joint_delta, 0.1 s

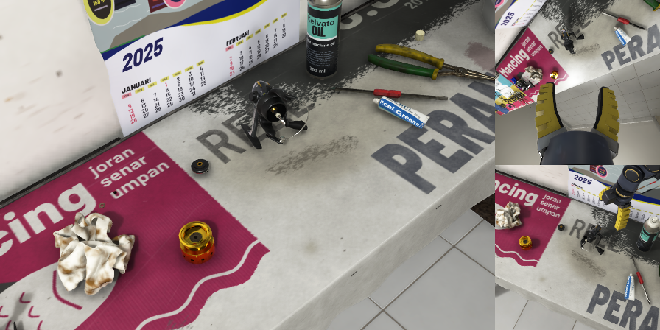R joints -7 10 -4 19 8 21 -57, 472 95 315, 20 5 -98, -90 41 -16, 61. Camera 785 619 564, -23 -66 -72, -92 39 -6

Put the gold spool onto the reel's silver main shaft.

R494519497501531456583499
